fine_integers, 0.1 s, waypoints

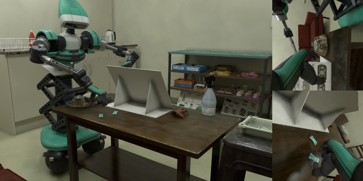R 714 -276 668, 12 -11 -99, 71 70 1, 24, tips 16 19 108, 17 72 107, 6 44 73, -10 40 65, -22 40 59. L 529 166 761, 56 -37 -74, 56 83 0, 70, tips 15 -4 125, 24 -89 126, 6 -89 126, -10 -40 66, -22 -39 59. Base. Camera 1784 -1238 1092, -62 75 -22, 77 63 0
71376,-27604,66795,11493,27536,-889,2364,1575,1921,10822,1674,7201,10700,605,4369,7303,-1031,4011,6541,-2153,3961,5908,52933,16630,76139,7136,23194,-2670,7009,1477,-421,12462,2395,-8940,12554,624,-8921,12565,-995,-4035,6592,-2164,-3930,5924,0,0,0

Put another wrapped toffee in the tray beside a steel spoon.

72055,-27935,66481,11392,27501,-986,2319,1667,1645,10663,1647,7561,10732,604,4366,7351,-1059,3994,6596,-2148,3859,5915,52880,16587,76095,7137,23189,-2681,7041,1485,-392,12457,2392,-8959,12553,621,-8939,12567,-1003,-4012,6535,-2117,-3948,5828,-26,-38,5
